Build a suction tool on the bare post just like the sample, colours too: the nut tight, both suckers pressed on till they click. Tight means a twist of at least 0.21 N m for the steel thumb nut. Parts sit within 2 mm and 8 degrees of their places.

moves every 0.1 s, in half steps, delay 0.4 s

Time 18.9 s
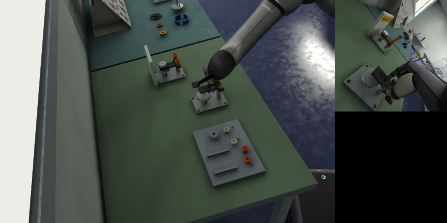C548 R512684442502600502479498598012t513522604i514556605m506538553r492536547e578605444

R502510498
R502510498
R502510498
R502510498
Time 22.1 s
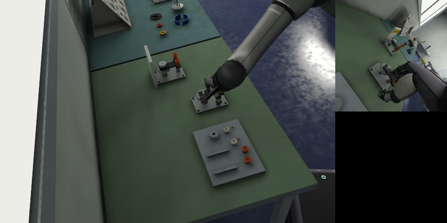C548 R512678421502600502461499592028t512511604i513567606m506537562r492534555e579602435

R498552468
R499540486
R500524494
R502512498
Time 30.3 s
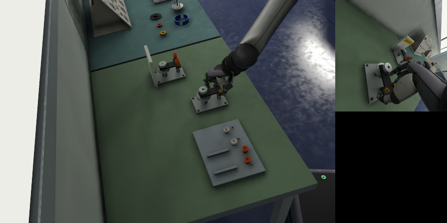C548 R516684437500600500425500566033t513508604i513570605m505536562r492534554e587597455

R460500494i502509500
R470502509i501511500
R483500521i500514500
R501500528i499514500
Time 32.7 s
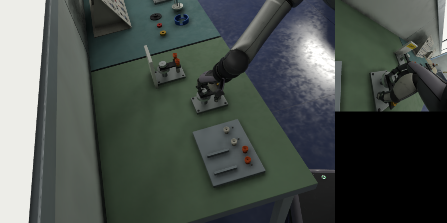C548 R508684432500600500425500566032t513508605i515568606m506536562r492534555e582601450

R538498506i496491501
R528498491i499491501
R515498479i500493500
R499498472i501496500
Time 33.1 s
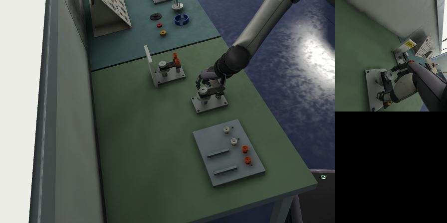C548 R511684438500600500425500566039t513508605i515583604m506536562r492534555e585600454

R486500469
R475500471
R465500474
R457500482i502505501
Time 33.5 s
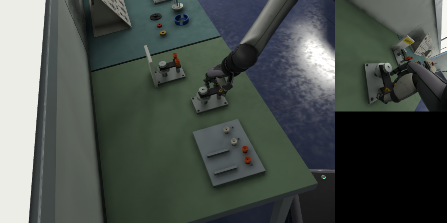C548 R516684438500600500425500566034t513508605i512572605m506536562r492534555e587597455

R458500494i502509501
R470502509i502511500
R485500521i501514500
R501500528i499514500
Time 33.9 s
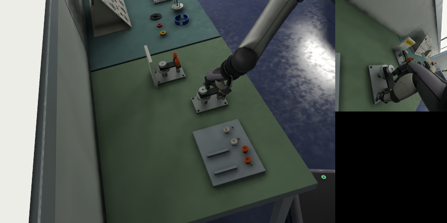C548 R514684433500600500425500567029t513508605i512563605m506536562r492534555e584599452

R516500531i499511499
R530500535i497507499
R540500530i496501499
R541498518i496494500
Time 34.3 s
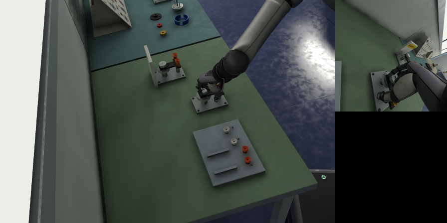C548 R508684433500600500425500566032t513508605i515567606m506536562r492534555e582601451

R538498506i498491501
R526498491i499491501
R515498481i500492501
R499498472i500496500
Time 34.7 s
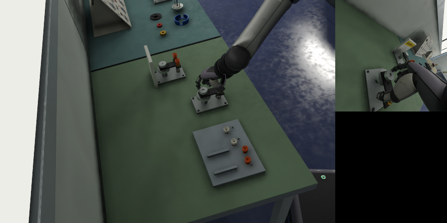C548 R511685438500600500425500566039t513508605i515583604m506536562r492534555e585600454

R486498469
R475500471
R465498474i502501500
R457500482i502505501
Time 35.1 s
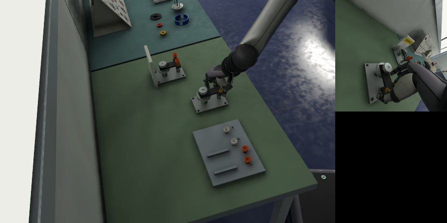C548 R516685438500600500425500566034t513508605i512572605m506536562r492534555e587598455

R458500494i502509501
R470502509i501512501
R485500521i501514500
R501500528i500514500
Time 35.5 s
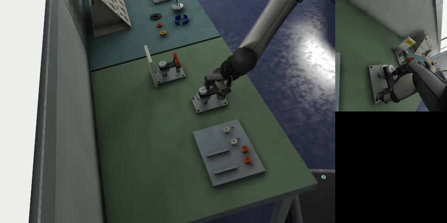C548 R514684433500600500425500567029t513508605i512563605m506536562r492534555e584599452

R514500531i499511499
R517500525i497508499
R515500517i496501499
Ri496496500
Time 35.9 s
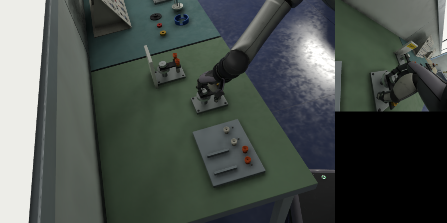C548 R508685433500600500425500566031t513508605i515567606m506536562r492534555e582602451

Ri498493501
Ri498491501
Ri498489501
Ri498487500
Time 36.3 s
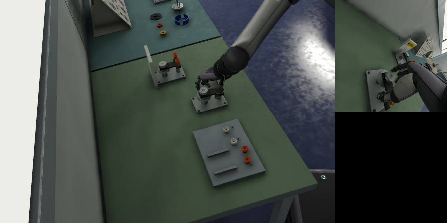C548 R509685437500600500425500566039t513508605i515582605m506536562r492534555e583601454

R514500503i499486500e506490500
R526502509i500486500
R536502506i501486500
R538500500i502486500
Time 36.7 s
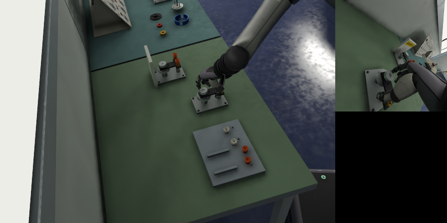C548 R509685437500600500425500566038t513508605i512580605m506536562r492534555e584601454

R529500489i502488500
R517500481i502497501
R503500474i501506501
R489498471i500508501
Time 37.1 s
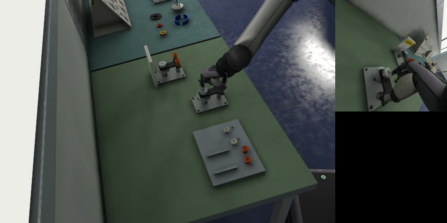C548 R512685439500600500425500566034t513508605i510573605m506536562r492534555e585599454

R477498471i500506500
R467498476
R459500482i501506500
R460502494i501510500
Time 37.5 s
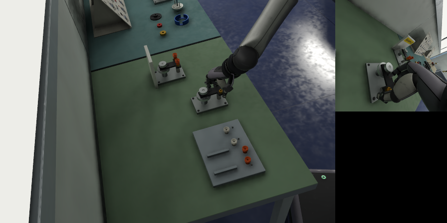C548 R516685437500600500425500566030t513508605i513564605m506536562r492534555e586598454

R468504508i501512500
R483502519i501514500
R499502528i500515500
R514500533i499512499
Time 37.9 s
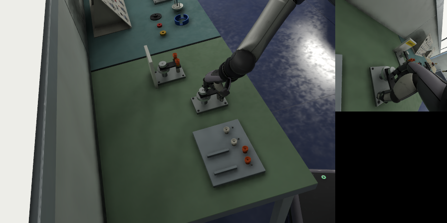C548 R512685432500600500425500566029t513508605i512562605m506536562r492534555e583600451

R526500533i497508499
R538500530i496501499
R541498520i496495500
R540498508i497492501
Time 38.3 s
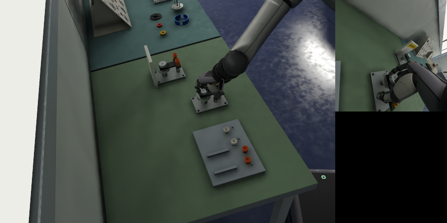C548 R508685433500600500424500566034t513508605i516571606m506536562r492534555e582601451

R528498495i499491501
R517498483i500493501
R517498483
R521496489i501498500
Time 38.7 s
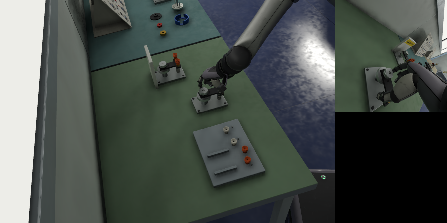C548 R512686438500600500425500566038t513508605i512581604m506536562r492534555e585599455

R514496507
R497498530
R474500539500488500500
R454500538500472500500
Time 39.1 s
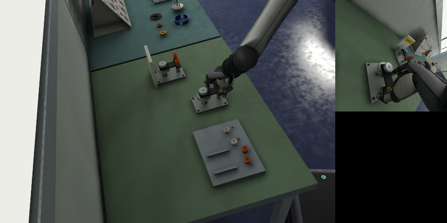C548 R516685437500600500425500566034t513508605i512571605m506536562r492534555e586598454

R441500517500458500500
R434500495500450500500
R447502485500438500500
R467500488500428502500
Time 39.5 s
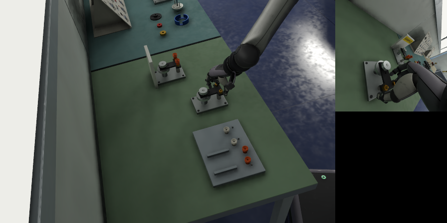C548 R516685440500600500424500565033t513508605i512571605m506536562r492534555e587597457

R488498493500440502500
R498496498500462502500
hold
hold
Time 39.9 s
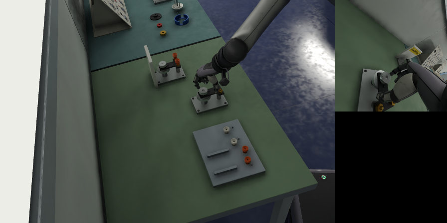C548 R507686441501600500410501543034t513507605i512571605m506536562r492534555e585602461

hold
hold
Ri500497500
Rt500503499i500494500
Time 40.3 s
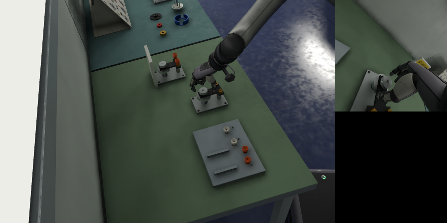C548 R505686441500600500402500518034t513507605i512571605m506536562r492534555e587605466

hold
Rt499504500i500495500
Rt499505500i500495500
Ri500495500
Rt500504500i500495500
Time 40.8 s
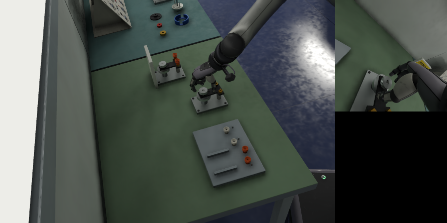C548 R505686441500600500402500518031t513508605i512568605m506536562r492534555e587605467

Rt500504500i500495500
Rt500504500i500495500
Rt500504500i500501500
Rt500504500i500501500
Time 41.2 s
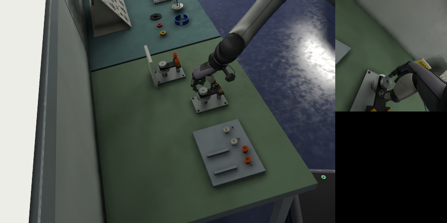C548 R505685441500600500402500518023t512513604i513561605m506536562r492534555e587605467

Rt500504500
Rt500504500
Rt501500500i500499500
Rt501510498i502489498m500500499r500500499
